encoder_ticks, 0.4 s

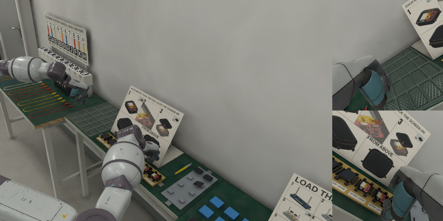R joints 108 53 -77 110 51 -69 49, 788 -190 46, 0 -5 -100, 98 19 -1, 22, tips 24 29 133, 25 88 136, 8 54 93. L joints 96 82 -59 123 58 -71 56, 668 431 117, 0 0 -100, -98 -21 0, 0, tips 30 -54 100, 26 -60 154, 8 -54 93. Torso joints 289. Base. Camera 302 -979 868, 51 71 -49, 83 -55 8
3281,2645,1167,3302,2625,1262,2609,22,24,29,133,25,88,136,8,54,93,3141,2986,1375,3449,2706,1245,2684,0,30,-54,100,26,-60,154,8,-54,93,289,0,0,2048

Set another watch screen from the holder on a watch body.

3290,2658,1170,3204,2629,1288,2488,22,24,29,133,25,88,136,8,54,92,3141,2986,1375,3448,2706,1244,2684,0,30,-55,100,26,-59,154,8,-54,93,289,0,0,2048
